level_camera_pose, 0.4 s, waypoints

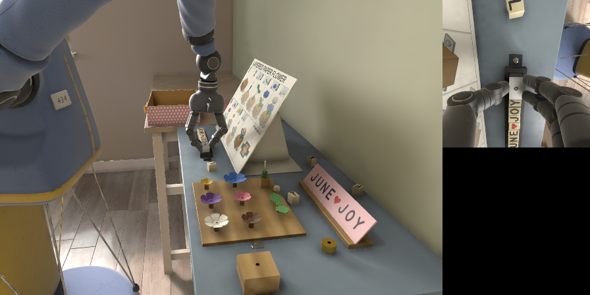R -54 392 1005, -6 100 3, -99 -6 -13, 19, tips 0 -22 176, 15 19 178, -15 21 178. Camera 1235, 0 38 93, 100 0 0
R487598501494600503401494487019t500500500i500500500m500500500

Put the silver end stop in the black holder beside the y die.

R487598501494600503401494487005t500501500i500498499m500498500
